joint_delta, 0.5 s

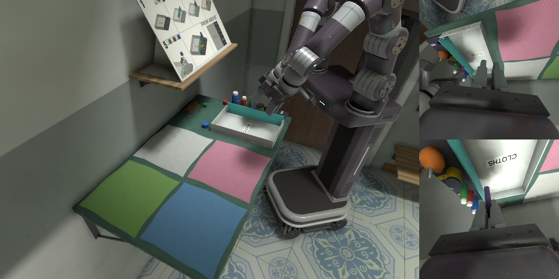R joints -43 13 33 98 -53 46 126, 424 -24 148, 44 -38 -81, 66 75 1, 12. L joints 12 13 7 111 30 47 -96, 441 189 216, 16 -34 -93, 90 45 -1, 15. Torso joints 662. Base. Camera 794 890 704, -13 -76 -64, -98 18 -1

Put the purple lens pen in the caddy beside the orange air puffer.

R382453520552584541590497
